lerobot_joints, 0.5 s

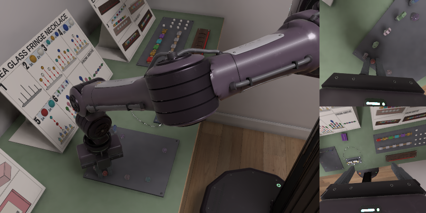R joints 135 22 -129 86 -75 42 145, 539 -164 361, 0 0 -100, 0 -100 0, 110. L joints 85 48 -120 74 -57 6 70, 518 359 13, 0 0 -100, -75 -66 0, 16. Torso joints 783. Camera 206 757 724, 25 -68 -68, -94 -35 1
{"right_j1.pos": 134.8, "right_j2.pos": 22.1, "right_j3.pos": -129.2, "right_j4.pos": 85.6, "right_j5.pos": -74.9, "right_j6.pos": 41.9, "right_j7.pos": 144.7, "right_grip.pos": 100, "left_j1.pos": 85.5, "left_j2.pos": 47.9, "left_j3.pos": -119.8, "left_j4.pos": 74.0, "left_j5.pos": -56.9, "left_j6.pos": 5.8, "left_j7.pos": 70.3, "left_grip.pos": 15, "t1.pos": 783.4}

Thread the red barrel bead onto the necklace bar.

{"right_j1.pos": 134.9, "right_j2.pos": 22.1, "right_j3.pos": -129.2, "right_j4.pos": 85.5, "right_j5.pos": -75.0, "right_j6.pos": 41.9, "right_j7.pos": 144.6, "right_grip.pos": 100, "left_j1.pos": 88.0, "left_j2.pos": 48.0, "left_j3.pos": -122.2, "left_j4.pos": 75.7, "left_j5.pos": -56.7, "left_j6.pos": 6.6, "left_j7.pos": 71.6, "left_grip.pos": 0, "t1.pos": 782.6}
